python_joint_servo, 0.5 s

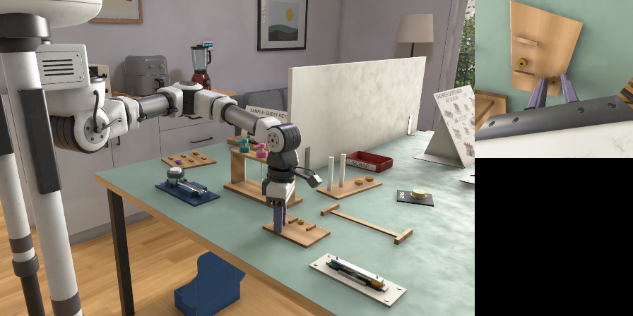R joints -19 94 99 112 89 81 -31, 605 -272 873, -1 1 -100, -88 -47 0, 28. Torso joints 657. Base. Camera -53 -832 1317, 65 70 -30, 73 -68 -1
arm.servo_j([-0.327, 1.633, 1.721, 1.958, 1.560, 1.416, -0.545])
arm.gripper.move(0.028)
torso.move(0.657)
base.move(0.000, 0.000, 0.000)

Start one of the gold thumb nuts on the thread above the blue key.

arm.servo_j([-0.328, 1.633, 1.721, 1.958, 1.560, 1.416, -0.543])
arm.gripper.move(0.000)
